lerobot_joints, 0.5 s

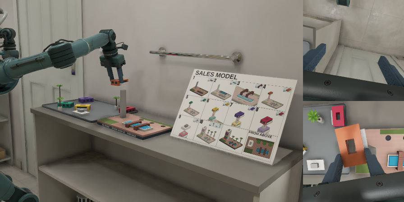R joints 127 65 -113 87 -79 84 11, 519 -407 997, 31 5 -95, 16 -99 0, 45. L joints -15 125 35 126 -53 82 -131, 324 262 985, 0 0 -100, 0 100 0, 110. Torso joints 270. Base. Camera -482 -1540 1216, 72 66 -21, 68 -74 2
{"right_j1.pos": 127.3, "right_j2.pos": 64.8, "right_j3.pos": -113.3, "right_j4.pos": 86.9, "right_j5.pos": -78.8, "right_j6.pos": 83.7, "right_j7.pos": 10.8, "right_grip.pos": 41, "left_j1.pos": -15.0, "left_j2.pos": 125.0, "left_j3.pos": 34.7, "left_j4.pos": 125.9, "left_j5.pos": -53.5, "left_j6.pos": 82.3, "left_j7.pos": -131.4, "left_grip.pos": 100, "t1.pos": 269.8, "forward.pos": 0.0, "left.pos": 0.0, "turn_left.pos": 0.0}

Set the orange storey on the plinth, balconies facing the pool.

{"right_j1.pos": 129.3, "right_j2.pos": 70.4, "right_j3.pos": -113.8, "right_j4.pos": 88.8, "right_j5.pos": -83.9, "right_j6.pos": 86.8, "right_j7.pos": 19.0, "right_grip.pos": 33, "left_j1.pos": -15.0, "left_j2.pos": 125.0, "left_j3.pos": 34.7, "left_j4.pos": 125.9, "left_j5.pos": -53.5, "left_j6.pos": 82.3, "left_j7.pos": -131.3, "left_grip.pos": 100, "t1.pos": 269.9, "forward.pos": -0.1, "left.pos": -0.2, "turn_left.pos": 0.0}
